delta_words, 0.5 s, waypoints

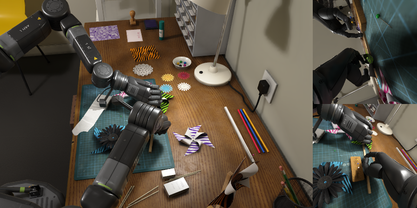R -31 685 602, -23 97 9, 52 4 85, 0, tips 33 78 94, 29 109 121, 5 40 64, -10 37 59, -22 38 55. L 7 670 773, 73 47 49, -57 3 82, 7, tips 18 -31 106, 18 -63 108, 7 -44 74, -10 -40 66, -22 -39 59. Camera 1454, 0 68 74, 100 0 0

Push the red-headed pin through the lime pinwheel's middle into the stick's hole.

R down 2 tipaway 0t500500500i499497501m501501500r500500500l500500500 L left 4 up 23 away 2 tipnear 3 ccw 2 tipleft 3 open 1t500500501i500500500m500500500r500500500l500500500
